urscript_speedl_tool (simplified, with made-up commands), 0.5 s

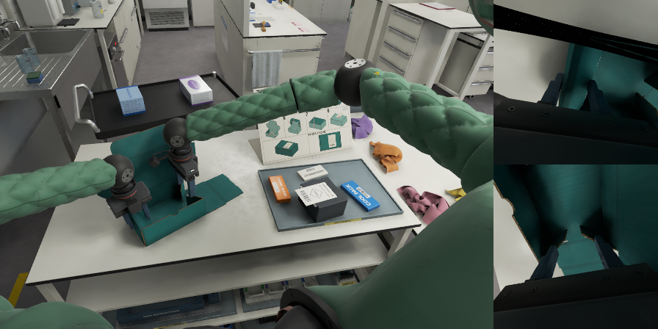R -188 688 741, -1 100 1, -62 -1 78, 66. L -321 731 634, 7 100 6, 78 -9 62, 44. Base. Camera 774, 1 62 78, 100 -2 0

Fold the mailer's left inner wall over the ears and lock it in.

right: speedl(in_tool([0.001, 0.000, 0.000, 0.00, 0.00, 0.00]), a=5)
right: rq_move(99)
left: speedl(in_tool([-0.001, -0.020, 0.027, 0.12, 0.01, 0.00]), a=5)
left: rq_move(239)
set_base([0.000, 0.000, 0.000])
